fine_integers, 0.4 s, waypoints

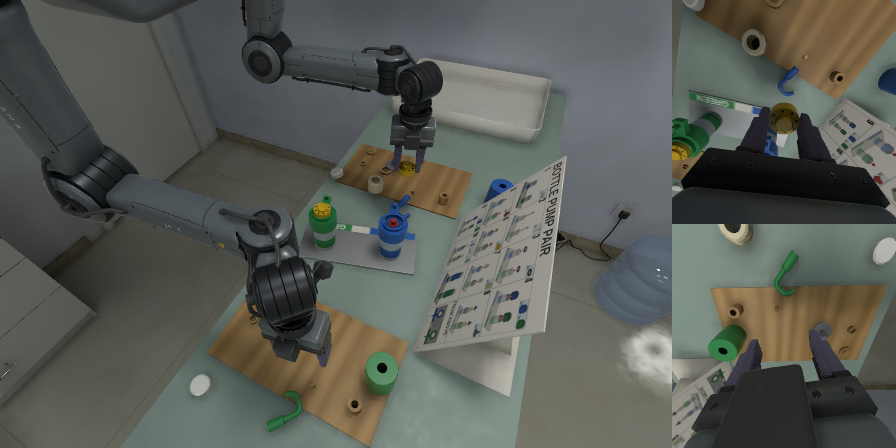R 337 -252 145, 0 0 -100, -98 -17 0, 68. L 341 245 179, 0 0 -100, 95 33 0, 40. Base. Camera 507 -407 724, -33 56 -76, 89 46 -4
33651,-25168,14487,24067,-20176,-80,6842,34072,24470,17937,-18242,-25565,-6,3995,0,0,0

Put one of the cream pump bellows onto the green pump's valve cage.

38566,-35445,10822,24061,-20165,34,6842,35996,14329,18907,-18263,-25582,62,2233,10,18,-1
